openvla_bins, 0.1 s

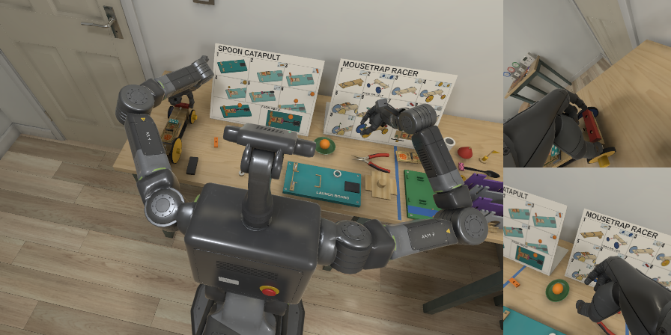R 378 -138 1083, -42 43 80, 20 -81 55, 19, tips 15 23 124, 15 71 126, 6 43 74, -10 41 66, -22 40 59. L -284 -258 1297, -4 56 83, 98 18 -7, 44, tips 15 -6 124, 15 -87 125, 6 -43 66, -10 -42 59, -21 -39 53. Base. Camera 1023, 2 -56 -83

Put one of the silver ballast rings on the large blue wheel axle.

128 128 128 128 128 128 50 128 128 128 128 128 128 128 128 128 128 128 128 128 128 128 128 126 125 128 128 128 117 128 128 128 128 128 128 128 128 129 128 128 130 128 128 128 128 128 128
